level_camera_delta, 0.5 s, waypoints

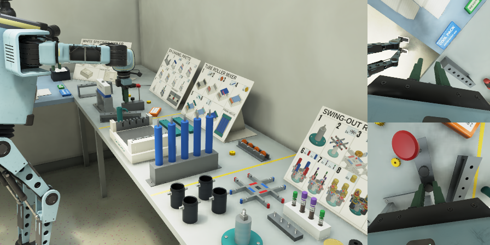R -316 633 1882, 1 100 0, 46 -1 -89, 21. L -748 514 2108, -1 100 0, 65 1 76, 30. Base. Camera 1508, 0 38 93, 100 0 0

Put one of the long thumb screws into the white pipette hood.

R500471502500501500479 L500500500501501499500 B500500500
